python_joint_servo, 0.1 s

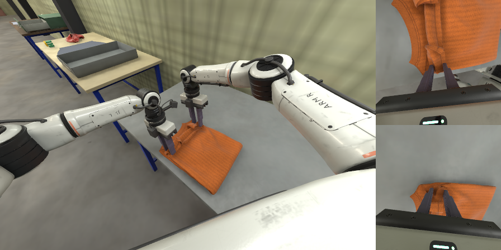R joints 90 13 -119 45 -69 84 85, 563 -206 838, -20 -12 -97, -81 -54 23, 32. L joints 78 8 -92 72 -87 82 8, 444 -31 840, -20 -12 -97, -80 -55 23, 30. Torso joints 371. Base. Head -17 49. Camera 145 -23 1338, 63 -20 -75, -30 -96 0
right.servo_j([1.570, 0.229, -2.073, 0.790, -1.211, 1.457, 1.480])
right.gripper.move(0.032)
left.servo_j([1.363, 0.135, -1.603, 1.262, -1.515, 1.426, 0.137])
left.gripper.move(0.030)
torso.move(0.371)
base.move(0.000, 0.000, 0.000)
head.move(-0.300, 0.850)

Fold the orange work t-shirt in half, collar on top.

right.servo_j([1.618, 0.329, -2.098, 0.980, -1.216, 1.317, 1.548])
left.servo_j([1.384, 0.126, -1.644, 1.326, -1.587, 1.406, 0.223])
left.gripper.move(0.032)
torso.move(0.372)
head.move(-0.299, 0.850)
